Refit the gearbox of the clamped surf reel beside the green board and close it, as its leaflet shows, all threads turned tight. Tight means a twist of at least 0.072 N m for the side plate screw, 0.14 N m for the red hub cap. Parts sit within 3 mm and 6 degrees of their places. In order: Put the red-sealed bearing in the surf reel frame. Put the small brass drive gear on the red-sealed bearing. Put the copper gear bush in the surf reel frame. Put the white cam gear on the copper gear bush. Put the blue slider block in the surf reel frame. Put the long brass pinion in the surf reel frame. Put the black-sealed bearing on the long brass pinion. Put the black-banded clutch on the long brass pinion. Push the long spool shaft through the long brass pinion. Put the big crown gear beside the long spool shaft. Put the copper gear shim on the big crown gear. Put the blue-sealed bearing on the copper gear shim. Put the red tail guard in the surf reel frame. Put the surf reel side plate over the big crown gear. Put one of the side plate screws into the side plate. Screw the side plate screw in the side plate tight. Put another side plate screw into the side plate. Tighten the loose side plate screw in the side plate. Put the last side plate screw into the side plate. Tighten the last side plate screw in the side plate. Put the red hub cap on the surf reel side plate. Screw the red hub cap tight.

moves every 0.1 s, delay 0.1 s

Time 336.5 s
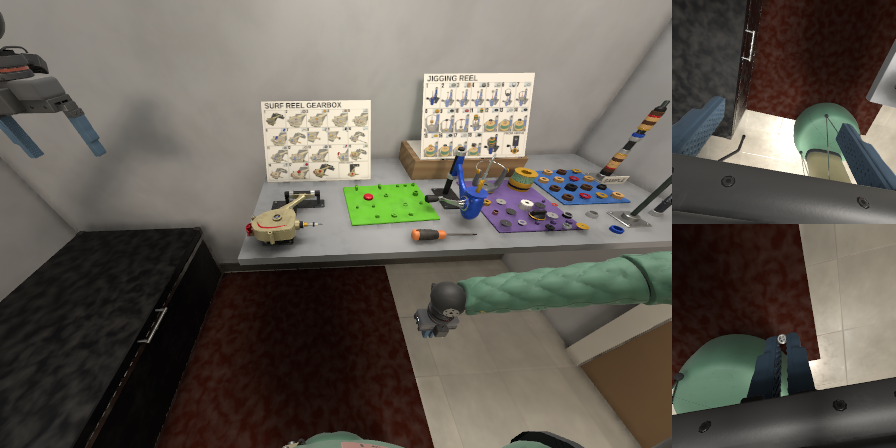C541 R575694330500600500600500504008e678577303 L368554360500600500600500506110e309537258 E496541

R501496501e502493498 L500495501
L500497501
R500500501
hold
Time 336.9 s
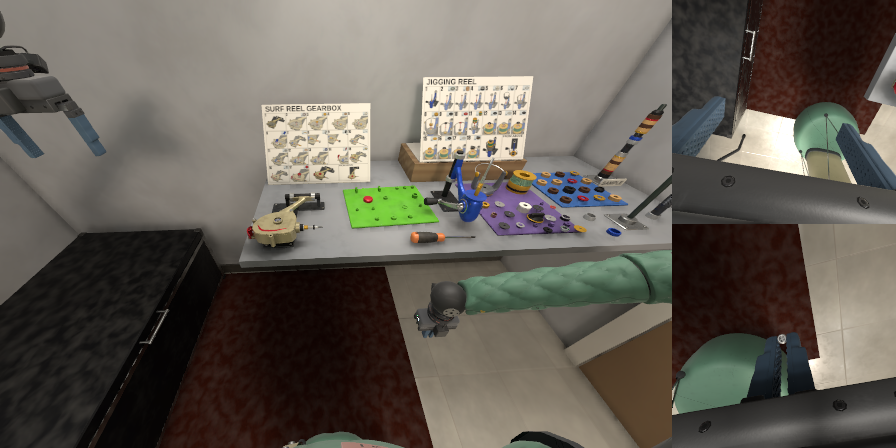C541 R575694330500600500600500504008e678575304 L368553360500600500600500506110e309535258 E496541

hold
hold
R500500500 L500499501
R500495500e502493496 L500495501e500495497
R500488501e502485496 L501488501e499487497
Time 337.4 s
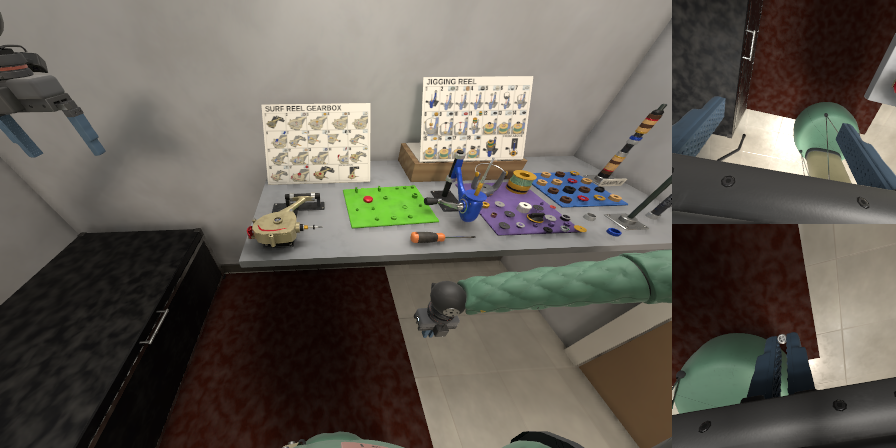C541 R575694330500600500600500504008e678575304 L368553360500600500600500506110e309535258 E496541

R500480501e502477497 L501480501e499479497
R501475500e502473497 L501475501e499476497
R501471500e503472495 L500471502e500475498
R500474501e503474496 L500473502e500476498
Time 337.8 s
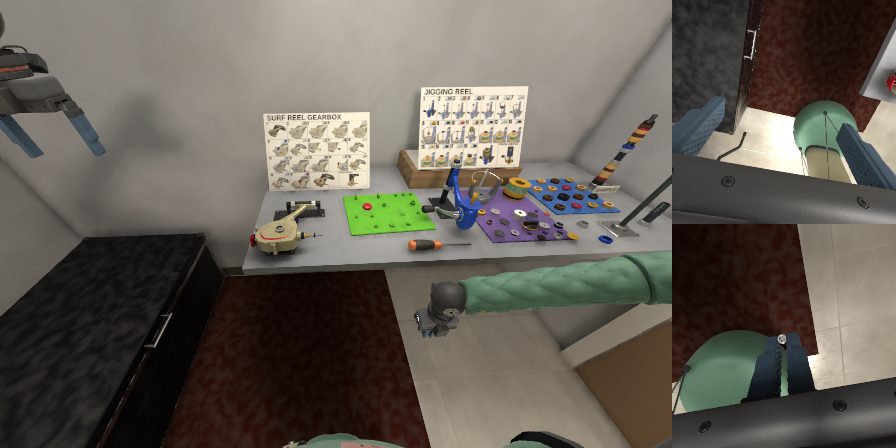C541 R575693330500600500600500504008e678576303 L368553360500600500600500506110e309536258 E496541

R500476501e502475497 L501475502e500476497
R500480501e502477497 L501480501e499480496
R500480501e502477497 L500479501e499480496
R500478500e502475497 L500478501e499478496
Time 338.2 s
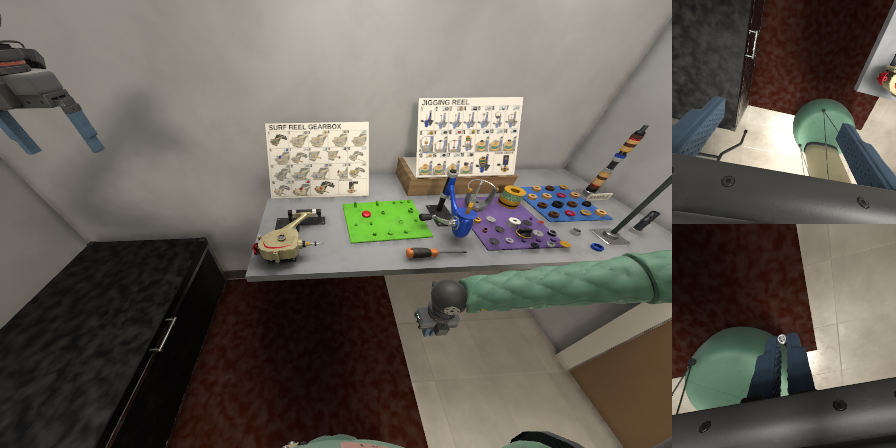C541 R575692330500600500600500504008e679576303 L368552360500600500600500506110e309536258 E496541

R500477500e502474497 L500477501e499476496
R500481501e501476498 L501481501e499478496
R501489501e500482500 L501488502e499483495
R500496501e501491499 L501495502
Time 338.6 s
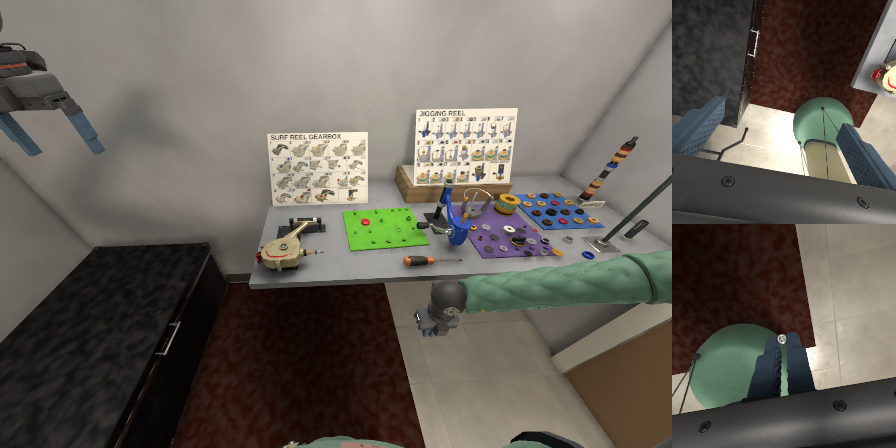C541 R575693330500600500600500504008e679576303 L368553360500600500600500506110e309536258 E496541

R500500501e502498497
Re502498498 L500501501
hold
hold
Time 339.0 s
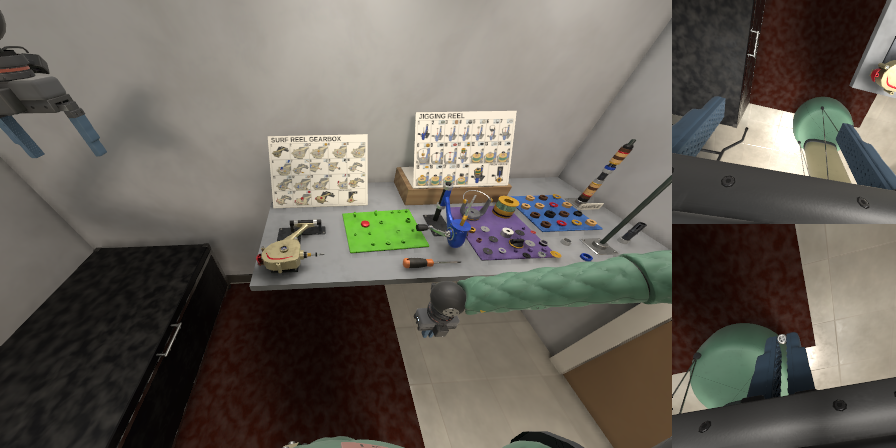C541 R575694330500600500600500504008e678575304 L368553360500600500600500506110e309535258 E496541

R490498500
R479495500
R465491500
R455488499
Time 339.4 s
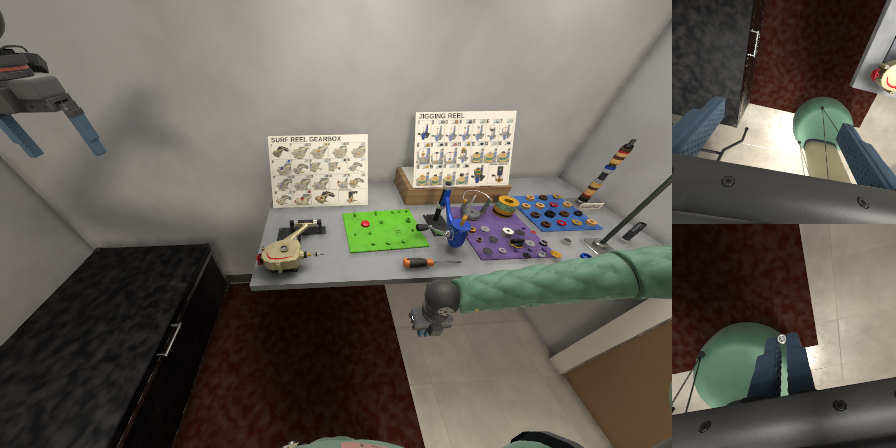C541 R569692330500600500600500504008e676576307 L368553360500600500600500506110e309535258 E496541

R448486499e470509541
R448486499e466507543
R448486499500500501500e463507542
R447486498e460508541
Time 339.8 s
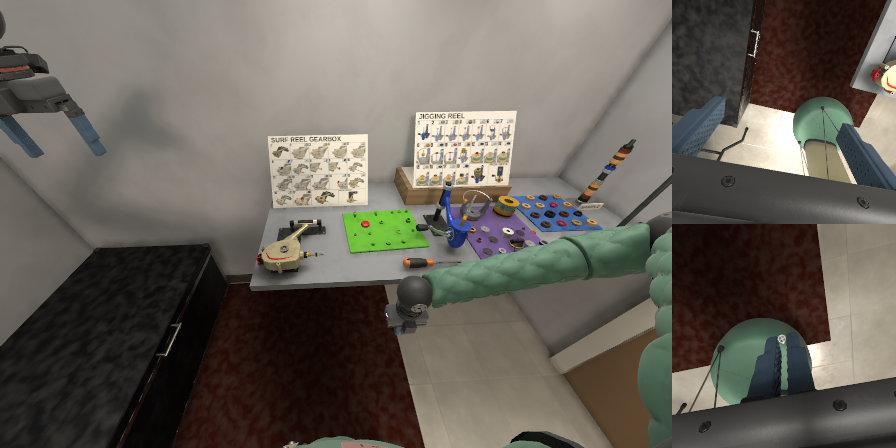C541 R548686329500600500600500504008e664579324 L368553360500600500600500506110e309535258 E496541

R449486499e458507539
R448485499
R450485500
R450482500
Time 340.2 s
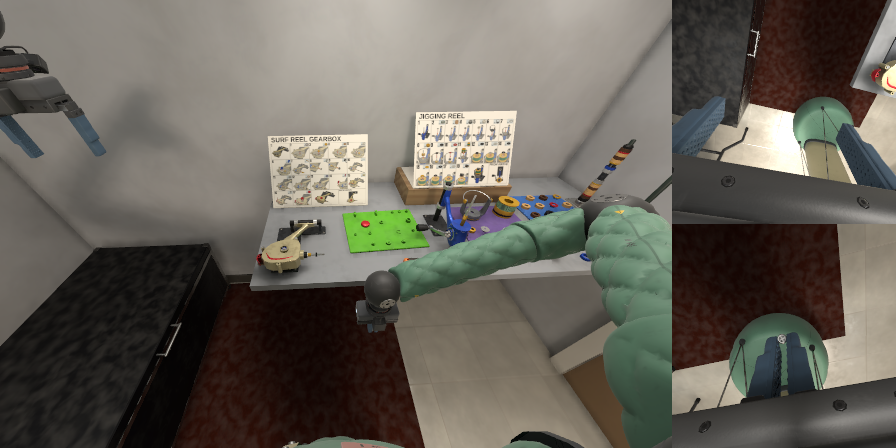C542 R527680329500600500600500504008e646583341 L368553360500600500600500506110e309535257 E496541

R451480502
R452476504e453495530
R454472506503499501500e453490528
R458470508506498502500e457486524
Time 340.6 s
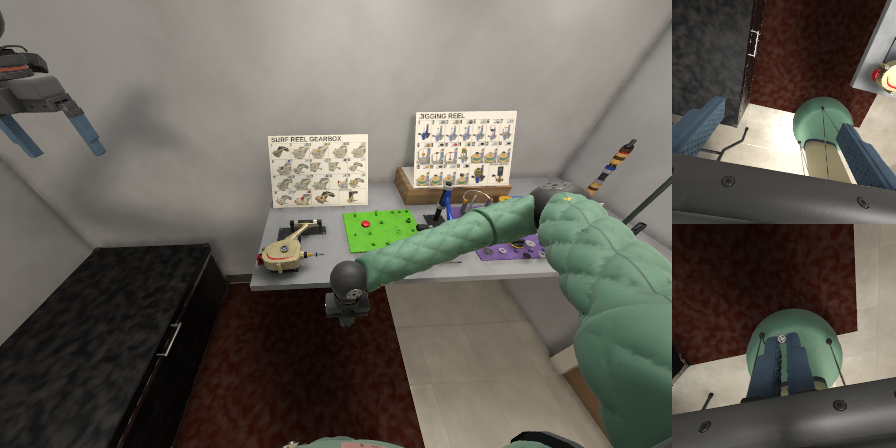C542 R506670329500600501600500504008e627583354 L368553360500600500600500506110e309535257 E496541

R459466510509496503500
R462463512511495503500
R466461514512495503500
R468458516513495503500
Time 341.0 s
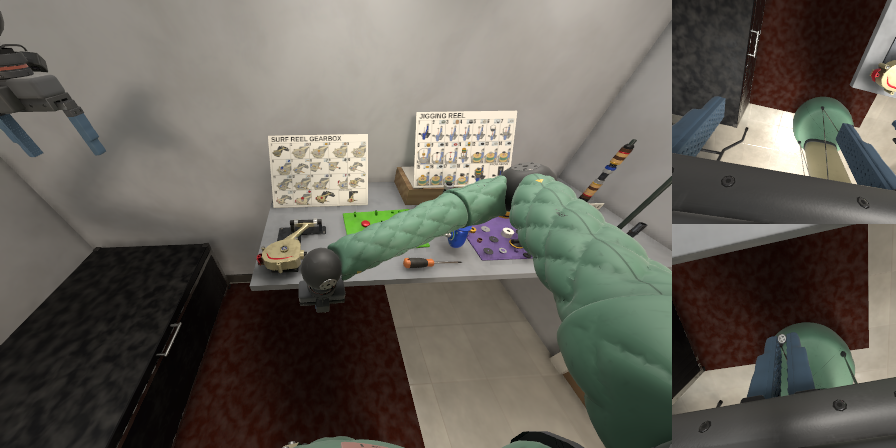C542 R490655334496599514599502510008e611577363 L368553360500600500600500506110e309534257 E496541

R469457516512495503500
R469458517511496502500
R468461522512496502500
R466466527513495503500
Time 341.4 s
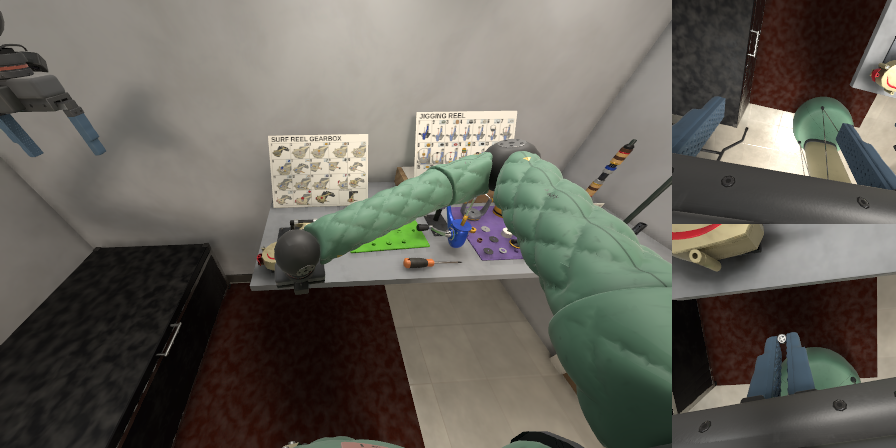C542 R477637340492595530599503517008e599565368 L368553360500600500600500506110e309534257 E496541

R467480534513494503500
R469493539513494503500
R474506537511495503500
R481514530509497503500
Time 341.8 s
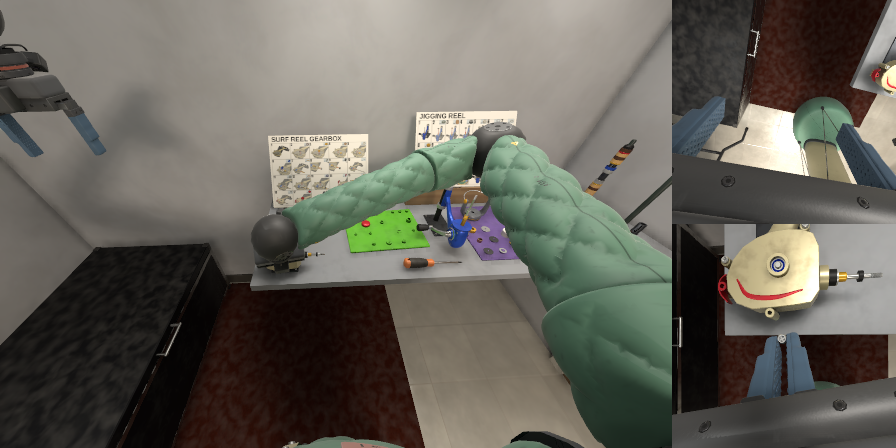C542 R463629354486588546597503525008e588557371 L368553360500600500600500506110e310534258 E496541

R489518518
R495519509502499501500
R499513503
R501506502500500500500
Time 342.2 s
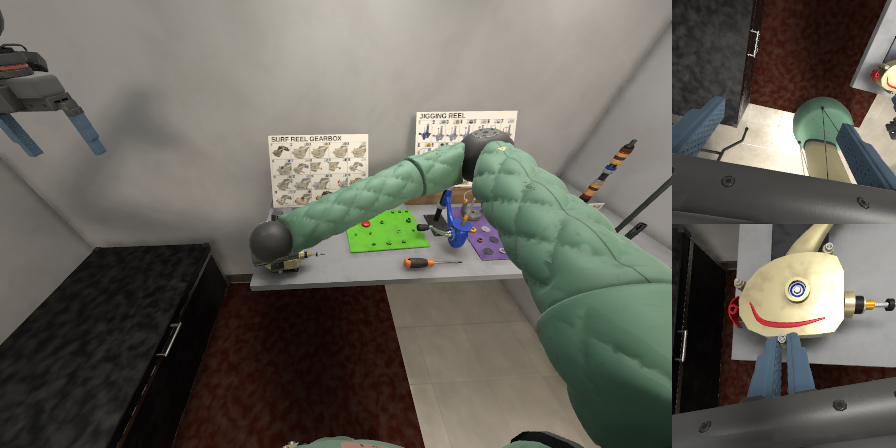C542 R459636360483584551596503528008e585561372 L368553360500600500600500506110e310534257 E496541

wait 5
R501501501
hold
hold
R501503501
R501505500500500501500
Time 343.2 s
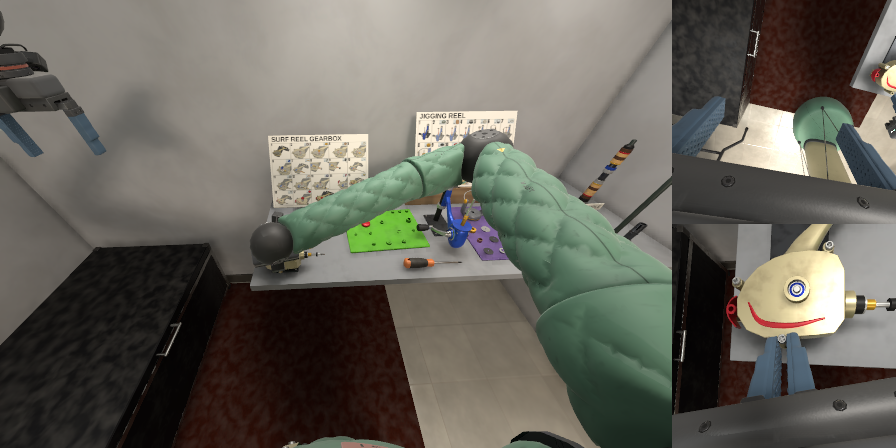C542 R459636361483584551596503528008e585561372 L368553360500600500600500506110e310534257 E496541

R501507499
R500506499501500501500
R500505500
hold
